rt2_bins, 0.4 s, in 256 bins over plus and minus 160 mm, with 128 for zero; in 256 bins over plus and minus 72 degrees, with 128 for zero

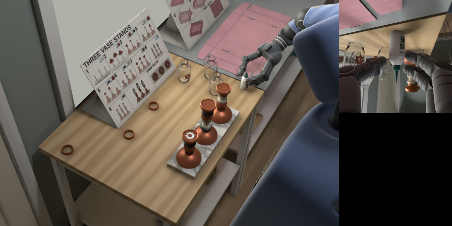R 664 -519 67, 9 87 -48, -99 12 2, 35, tips 0 -29 176, 15 29 178, -15 28 178. Base. Camera -178 660 1399, 50 -45 -74, -66 -75 1

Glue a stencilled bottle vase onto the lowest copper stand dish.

0 160 156 185 107 113 150 190 128 128 128 128 128 128 128 129 128 128 128 128
